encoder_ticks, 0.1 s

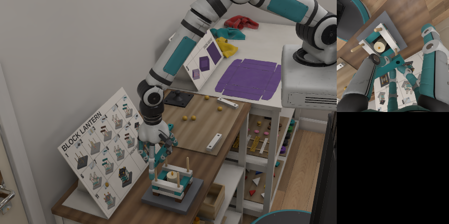R joints -31 52 90 0 38 43, 559 303 173, 0 0 -100, 98 -20 0, 21, tips 0 -19 147, 94 -31 143, 11 15 146, -11 15 146, -94 -30 143. Torso joints 865. Base. Camera 230 1394 1074, 21 -82 -54, -98 -21 -5
1693,2636,3074,2050,2481,2536,21,0,-19,147,94,-31,143,11,15,146,-11,15,146,-94,-30,143,865,0,0,2048

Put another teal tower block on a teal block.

1694,2642,3073,2049,2477,2535,7,0,-12,144,94,-31,143,11,10,145,-11,9,144,-94,-30,143,865,0,0,2048
